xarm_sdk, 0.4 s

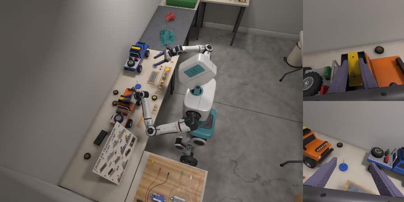R 518 -325 1123, 81 26 -53, 31 -95 0, 90. L 681 100 1023, 82 -1 -57, -1 -100 0, 29. Base. Camera 45 903 2441, 23 -50 -84, -95 -32 -7
right.set_servo_cartesian([518.3, -325.1, 1123.0, 179.8, -58.2, 18.1])
right.set_gripper_position(599)
left.set_servo_cartesian([680.6, 99.6, 1022.6, 179.8, -55.0, -0.5])
left.set_gripper_position(192)
base.move(0.0, 0.0, 0.0)

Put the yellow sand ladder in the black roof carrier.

right.set_servo_cartesian([518.2, -325.1, 1122.5, 179.8, -58.2, 18.1])
left.set_servo_cartesian([680.3, 99.7, 1016.0, 179.8, -54.9, -0.5])
left.set_gripper_position(127)
